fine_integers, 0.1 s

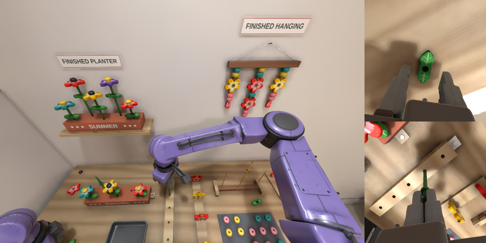R 384 -19 151, 0 0 -100, 75 -66 0, 6. L 302 378 41, 0 0 -100, -77 -64 0, 42. Base. Camera 135 -19 643, 78 -18 -60, -22 -97 0
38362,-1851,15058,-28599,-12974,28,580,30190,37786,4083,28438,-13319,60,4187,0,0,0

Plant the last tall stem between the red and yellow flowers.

38382,-1786,17751,-28570,-13036,28,0,30189,37796,4078,28439,-13321,60,4187,2,-1,-2
